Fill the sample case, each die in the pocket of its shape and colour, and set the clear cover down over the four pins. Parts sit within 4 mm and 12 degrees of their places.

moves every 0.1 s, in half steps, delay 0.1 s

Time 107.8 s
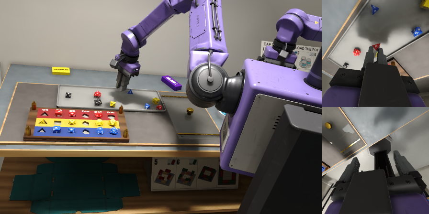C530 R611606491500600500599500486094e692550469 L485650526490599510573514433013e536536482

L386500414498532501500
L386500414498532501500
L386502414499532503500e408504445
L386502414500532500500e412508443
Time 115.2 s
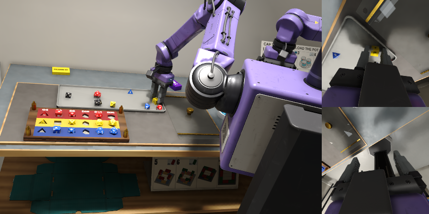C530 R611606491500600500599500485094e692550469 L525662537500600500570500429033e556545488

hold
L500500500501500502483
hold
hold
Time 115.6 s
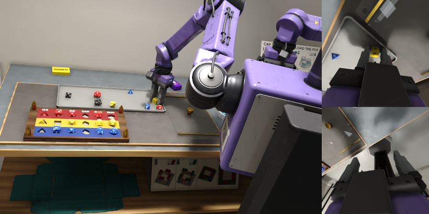C530 R611606491500600500599500485094e692550469 L525662537500600500570500429020e556546489

hold
L500500500500500500495
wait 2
L500488500
L499474498
L496450496
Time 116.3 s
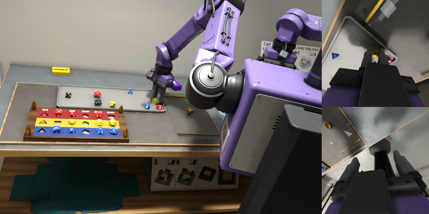C530 R611606491500600500599500486094e692550469 L525662537500600500570500429020e557546489

L488434488500504500500
L467432474500508500500e492456466
L445444456500514500500e475456468
L419466435499518498500e455460473
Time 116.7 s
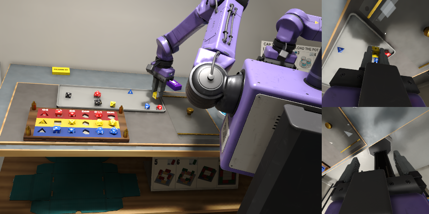C530 R612606491500600500599500485094e692550469 L523653535499600501569501428020e557540484

L399482423499520498500e439466476
L390494414500520500500e427470478
L387500411500520500500e422476478
L386500409498520501500
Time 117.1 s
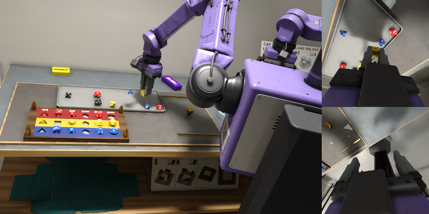C530 R611606491500600500599500486094e692550469 L509649524500600501561500421020e548534480

L386500409498522501500
L386500409498522501500
L386502409501522502500
L386502409501520502500
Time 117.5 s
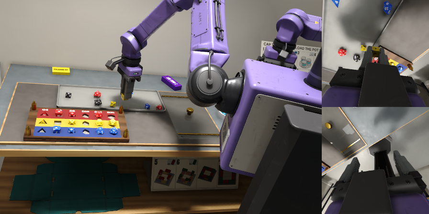C530 R612606491500600500599500486094e692550469 L491649510501600500552500414020e535531476

L388502408501520502500
L386500409498520501500e420504464
L386500409498520501500e423508462
L386500409498520501500e425512461
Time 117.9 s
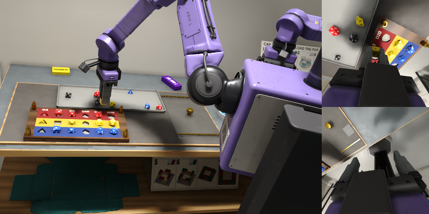C530 R611606491500600500599500486094e692550469 L473649496500600501542501409020e520530469

L386500409499520503500e425516457
L389500410499522503500e426518454
L394504416501522502500e431522456
L414516431500518500500e438528464
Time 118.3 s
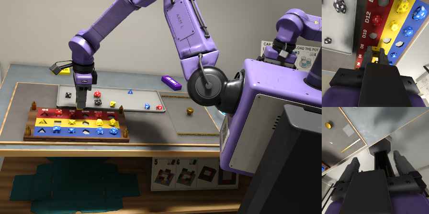C530 R611606491500600500599500486094e692550469 L455649482500600501531500405020e508532463

L437530449500516500500
L461538470
L480536486
L493526495
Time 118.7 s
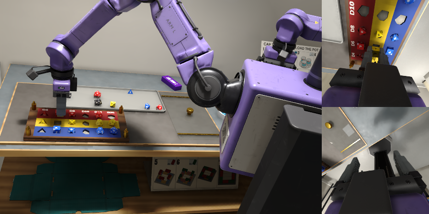C530 R611606491500600500599500486094e692550469 L443653473501600501522501402020e499537458

hold
hold
hold
hold
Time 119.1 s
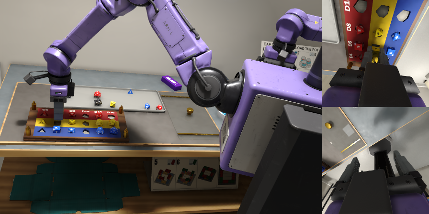C530 R611606491500600500599500485094e692550469 L442656472500600501521501402020e497539458

L500508500
L500516500
L500520500
L500520500
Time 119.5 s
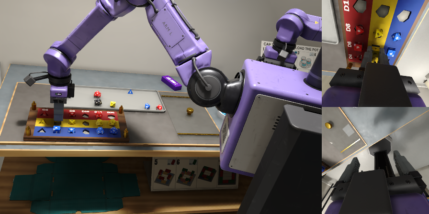C530 R611606491500600500599500486094e692550469 L442657472500600501521501402020e496539458

L500516500
L500514500
L500512500
L500510500
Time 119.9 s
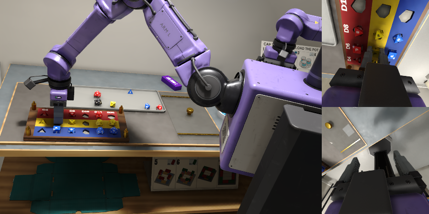C530 R611606491500600500599500486094e692550469 L442660472500600501521501402020e495541458

hold
hold
hold
L500500500498500501510
L500500500498500501507
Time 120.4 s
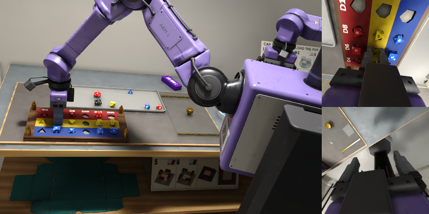C530 R611606491500600500599500486094e692550469 L442661472500600501521501402020e494542458

hold
hold
L502498499
L502488499
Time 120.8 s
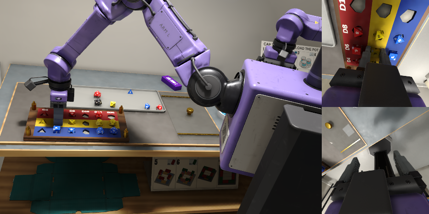C530 R611606491500600500599500486094e692550469 L442661472500600500521500402027e495542459

L502474499
L505456506500496500500
L512444516500490500500
L528452538497480499500
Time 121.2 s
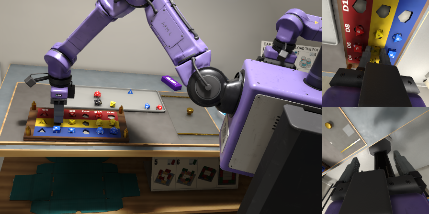C530 R611606491500600500599500486094e692550469 L442657472500600500522500402027e496540458

L545466560496470497495
L562484585495464498500e558494563
L575494601495460498500e562502572
L582498611494460496500e568508574
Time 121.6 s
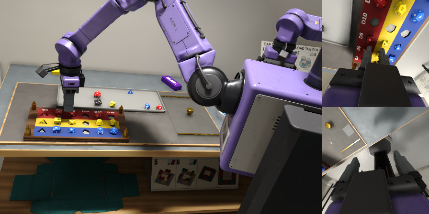C530 R611606491500600500599500485094e692550469 L449652482500600498537498407022e503536463

L585500614496460496500e566512570
L586500616496460496500
L586500616496460496500
L587500618496460496500
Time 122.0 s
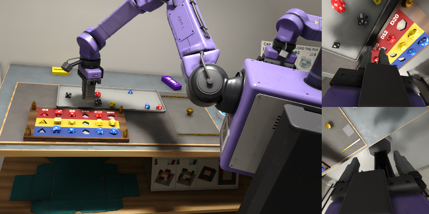C530 R611606491500600500599500485094e692550469 L463652500503600495556495418022e514538475

L587500618497458495500
L587500618498458496500
L586500616498458496500e553532543
L586498616497460495500e550538542
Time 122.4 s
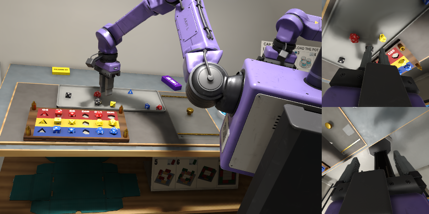C530 R611606491500600500599500486094e692550469 L476652518506600494573492432022e523542483

L586500616497460495500
L584506610497460495500
L575512603497460495500
L560520582497464495500
